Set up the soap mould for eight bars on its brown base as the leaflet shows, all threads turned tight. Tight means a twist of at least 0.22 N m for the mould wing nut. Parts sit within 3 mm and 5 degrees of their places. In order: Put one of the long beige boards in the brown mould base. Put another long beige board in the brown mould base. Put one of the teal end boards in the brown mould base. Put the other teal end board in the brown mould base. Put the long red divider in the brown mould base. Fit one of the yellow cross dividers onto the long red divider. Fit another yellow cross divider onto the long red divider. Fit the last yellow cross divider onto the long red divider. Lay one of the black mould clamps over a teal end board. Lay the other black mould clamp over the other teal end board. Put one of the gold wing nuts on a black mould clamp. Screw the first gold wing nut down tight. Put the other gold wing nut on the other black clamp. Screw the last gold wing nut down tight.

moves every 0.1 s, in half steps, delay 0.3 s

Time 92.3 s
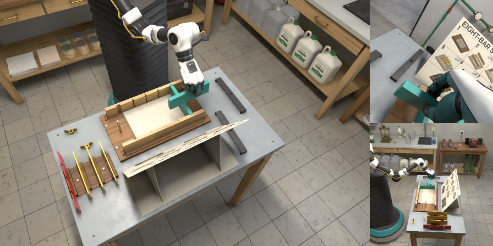C556 R514701432501600500546500411010t515533624i524557625m507558625r490543555l478541551e455688506

R444496474498540501500
R444496474498540501500
R444496474500540500500
R444496474500540500500
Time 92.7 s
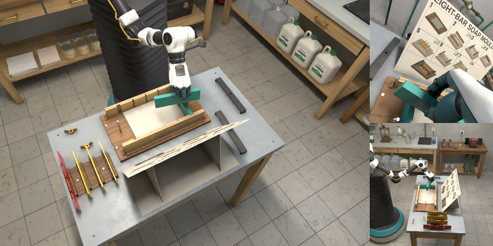C556 R503701426500600500519500402010t515533624i524557625m507558625r490543555l478541551e451689503

R444496474499540503500
R444496474501542502500
R444496474500542500500
R441496473500540500500
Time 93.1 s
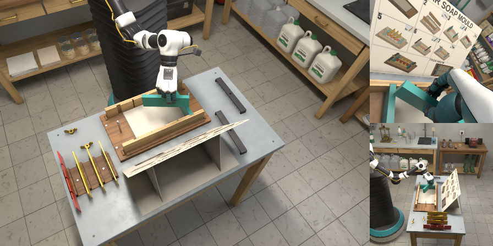C556 R491701420501600500491500400010t515533624i524557625m507558625r490543555l478541551e447689500

R442496475498540501500
R444496474499540503500
R446496473501540502500
R443496472500540500500
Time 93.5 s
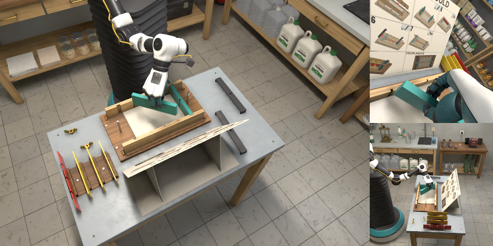C556 R480701414501600500463500407010t515533624i524557625m507558625r490543555l478541551e443687495

R442496475500542500500t503521493m499489495
R444496474500542500500
R444494474498540501500
R446496478497538504500
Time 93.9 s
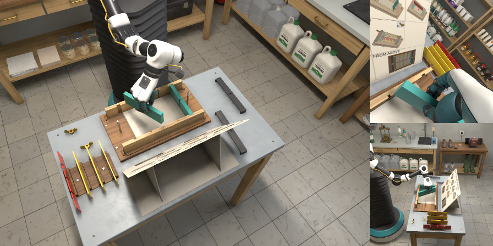C556 R468702408500600500438500421010t515533624i524557625m507558625r490543555l478541551e441683489

R455496482491532512500
R470496487485524522500
R487498498482514529500
R499498503480506530500
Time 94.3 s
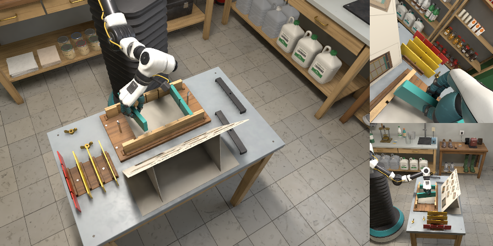C556 R457702402500600499419499442010t515533624i524557625m507558625r490543555l478541551e438679483

R503498505487500521500
hold
hold
hold
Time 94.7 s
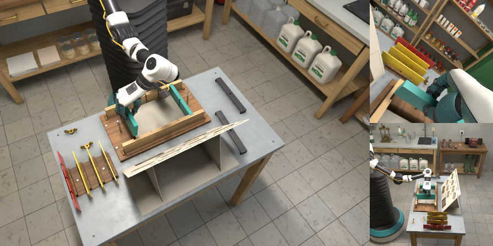C556 R453702400482598489414479453010t515533624i524557625m507558625r490543555l478541551e442678484

R497504504501502497500
R497512504503502494500
R497514504503502494500
R499510503501502497500
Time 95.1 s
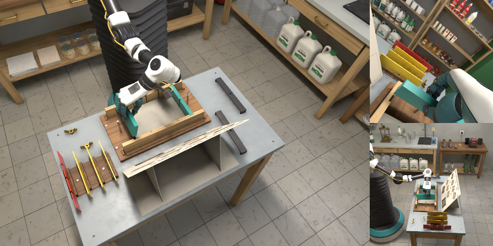C556 R453702400478597486415474453010t515533624i524557625m507558625r490543555l478541551e443678485

R502508503500504500500
R503504505500504500500
R501502506
R498504508500502500500
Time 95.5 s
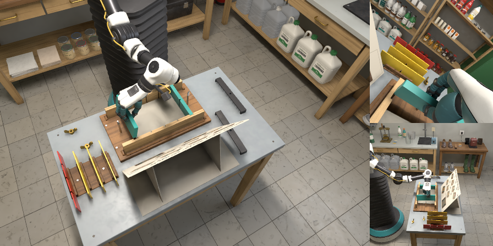C556 R452705400481597488414478454010t515533624i524557625m507558625r490543555l478541551e442679485

R498504508503500501500
R499502507503498501500
R502500503503496501500
R504500503503496501500
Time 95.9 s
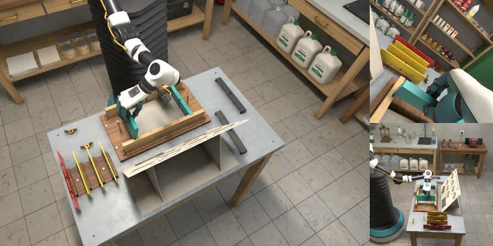C556 R453707400480597489413477456010t515533624i524557625m507558625r490543555l478541551e442679485

R501500502505496497500
R497500499508498491500
R487504493513500481500
R485508490518500474500
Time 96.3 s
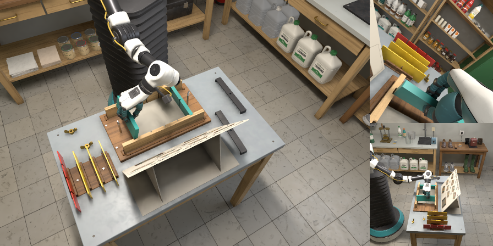C556 R453708401480598490414478454010t515533624i524557625m507558625r490543555l478541551e443679485

R484510493517500477500
R490506494511500482500
R495500498506500490500
R497496502
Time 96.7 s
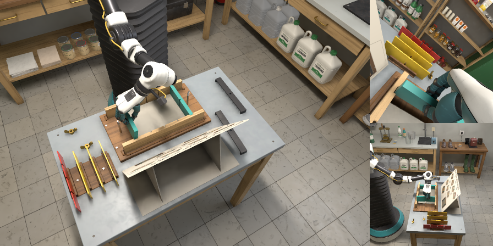C556 R452710399491600499413492452010t516533624i524557625m507558625r490543555l478541551e439677482

hold
hold
hold
R499508503
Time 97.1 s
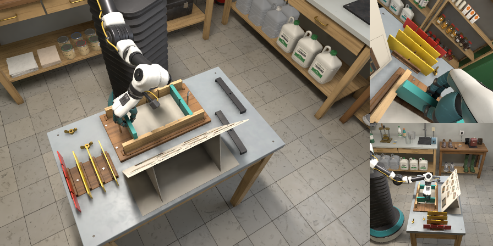C556 R451711399500600504413502451010t516533624i524557625m507558625r490543555l478541551e437676480

R499520503
R500528504
R499526503
R499526503
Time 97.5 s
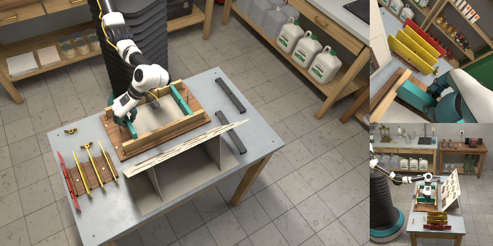C556 R451713399500600505413502452010t516533624i524557625m507558625r490543555l478541551e437677480

R499524503
R500518504
R499512503
R499504503
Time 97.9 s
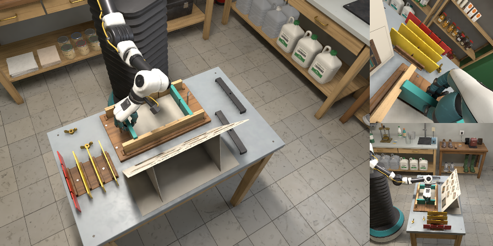C556 R451719399500600505413502451010t516533624i524557625m507558625r490543555l478541551e437678481

hold
hold
Rt501511497i499495498m499495497
Rt499500500i500499500m500499500
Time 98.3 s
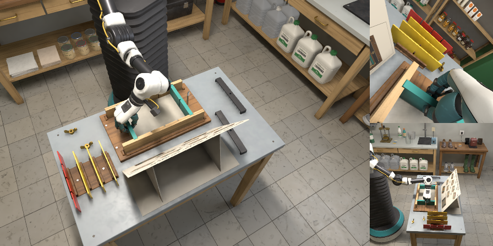C556 R451722399500600504413502452010t516533624i524557625m507558625r490543555l478541551e437678482

Rt500498500i500502500m500502500
Rt500496500i500504500m500504500
Rt500494500i500509500m500509500r500499502l500499501
Rt500494500r500496504l501498505
Rt500498500r500499505l500499504
Rr500499503l501498504
Rm499500500r500500506l500499505
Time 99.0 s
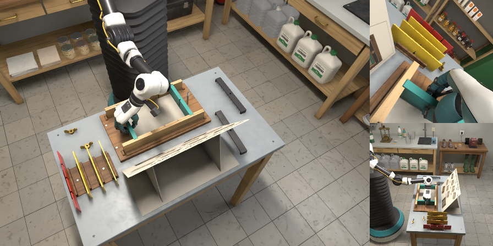C556 R451722399500600505413502452018t515528624i524562625m507562625r490543556l478541551e437678482

Rt500501500r500499506
R497480504497500499500r500500506l500501503
R497454502r500500505l501501501
R492432498496502500500r500501504
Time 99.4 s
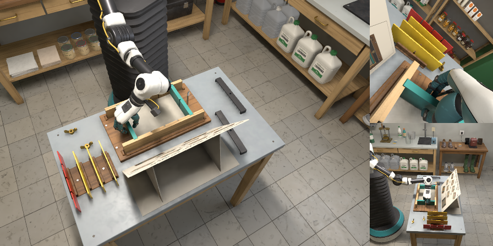C556 R451722399500600504413502452026t515526624i524567625m507567625r490540561l479539556e437678482

R487426493495504498500r500500501
R473436485496510500500r500500499
R456454470497518499500
R453472469498518501500
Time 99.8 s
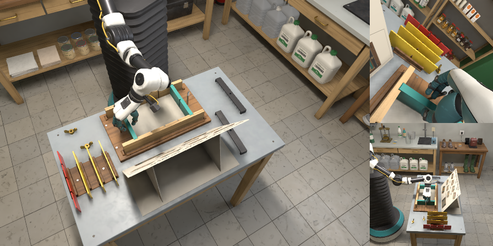C556 R450715398500600503412501452025t515527624i524567625m506567625r490540568l479539559e436678481

R471486482
hold
hold
hold
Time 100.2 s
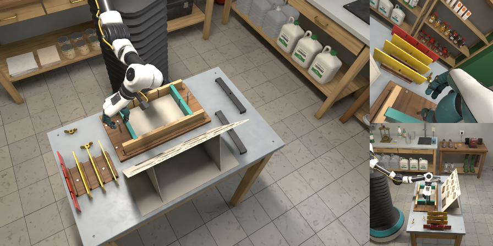C556 R443706393500600500408500461025t515527624i524567625m506567625r490540567l479540559e434672476

hold
hold
B499499501
B498496502
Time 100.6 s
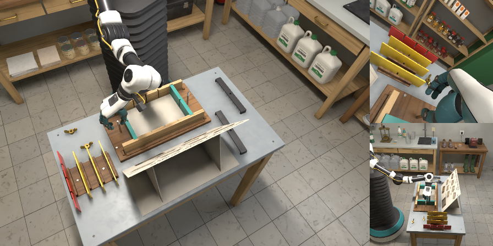C556 R442706392500600500408500462025t515527624i524567625m506567625r490540567l479540559e434672476

B496493504
B494489506
B492485508
B491482510
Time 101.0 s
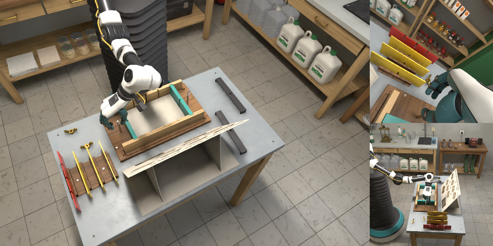C556 R442706392500600500408500461025t515527624i524567625m506567625r490540567l479540559e434672475

B489479512
B487475514
B485472516
B484470517
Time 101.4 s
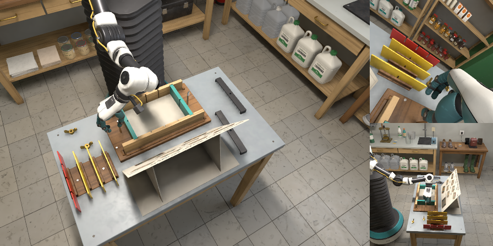C556 R440706389500600500409500459025t515527624i524567625m506567625r490540567l479540559e430672473

B482467519
B481465520
B481463521
B480462521
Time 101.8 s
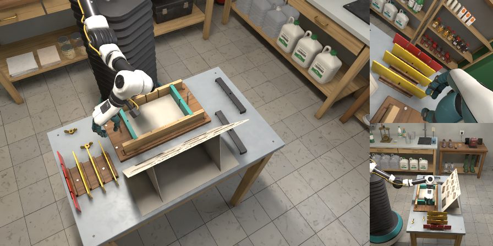C556 R436706383500600500411500454025t515527624i524567625m506567625r490540567l479540559e423672467

B479460522
B479459523
B479458524
B478458524
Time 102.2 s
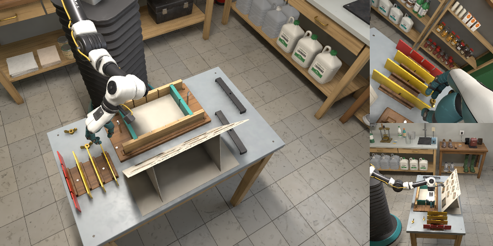C556 R432706376500600500414500449025t515527624i524567625m506567625r490540567l479540559e414671459

B478458523
B478459522
B479460522
B480461522
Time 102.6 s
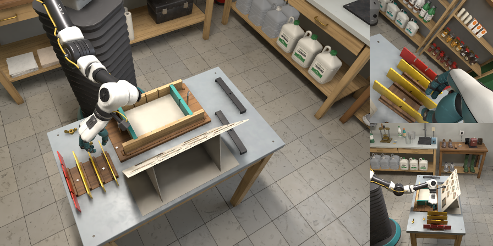C556 R429706368500600500418500443025t515527624i524567625m506567625r490540567l479540559e405671449

B481463522
B481464521
B482466519
B483469517
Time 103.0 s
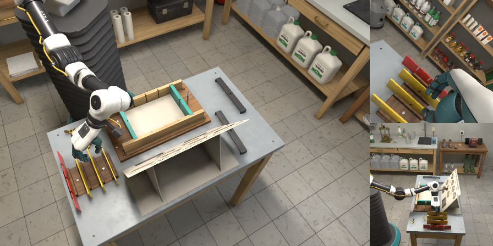C556 R425706359500600500422500438025t515527624i524567625m506567625r490540567l479540559e396672439

B485472516
B487475514
B488478512
B490481511
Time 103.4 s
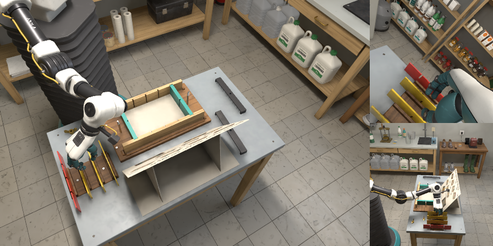C556 R423706352500600500426500433025t515527624i524567625m506567625r490540567l479540559e389672430

B492484509
B494488507
B496492505
B498496502
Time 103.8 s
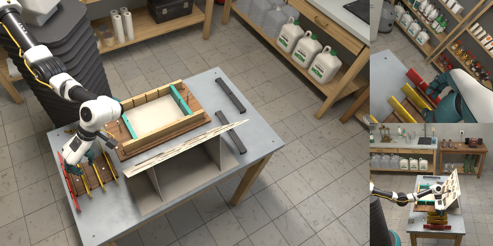C556 R422706348500600500428500431025t515527624i524567625m506567625r490540567l479540559e385672423

hold
hold
hold
hold
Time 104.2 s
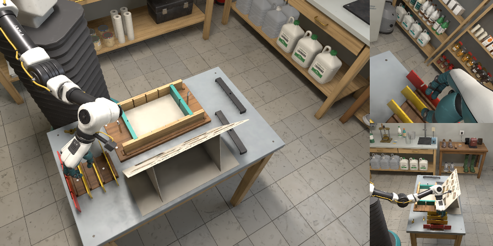C556 R421706346500600500429500430025t515527624i524567625m506567625r490540567l479540559e383672421

hold
R466514492500516500500
R433532483499530498500
R413540476499538498500
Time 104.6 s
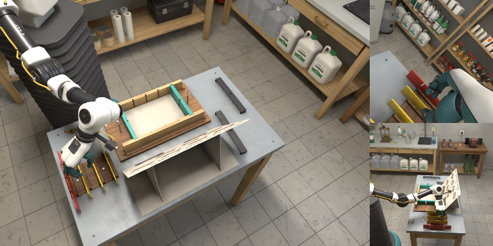C556 R422706346500600500429500430025t515527624i524567625m506567625r490540567l479540559e383672421

R416532476499534498500
R445516488500522500500
R478502498
hold
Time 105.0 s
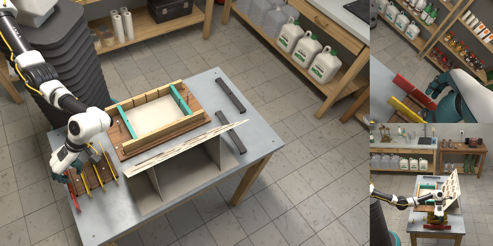C556 R409712342500600500416500445025t515527624i524567625m506567625r490540567l479540559e377673418

hold
hold
R497520502t500501500i500499500
R496542500t500506499i499497500m500498500r500501498
